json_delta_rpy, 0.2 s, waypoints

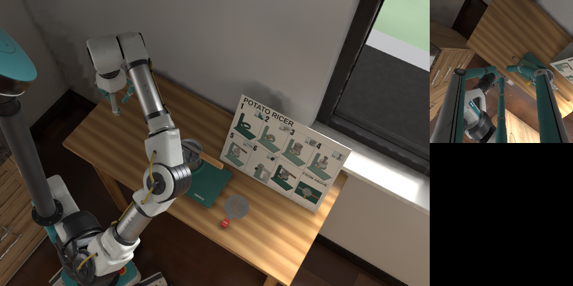R 388 148 392, 0 17 -99, 49 -86 -15, 26, tips 0 -20 199, 17 10 199, -17 10 199. Base. Camera 204 -647 1500, 28 40 -88, 81 -59 -1

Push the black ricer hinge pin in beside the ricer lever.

{"arm": {"position": {"x": 2.4, "y": 35.4, "z": -47.9}, "rotation": {"roll": -1.5, "pitch": -5.1, "yaw": 21.6}, "index": {"index_x": 0.0, "index_y": -0.3, "index_z": -0.1}, "middle": {"middle_x": -0.1, "middle_y": 0.0, "middle_z": -0.1}}, "base": {"forward": 0.1, "left": 0.1, "turn_left": 0.0}}
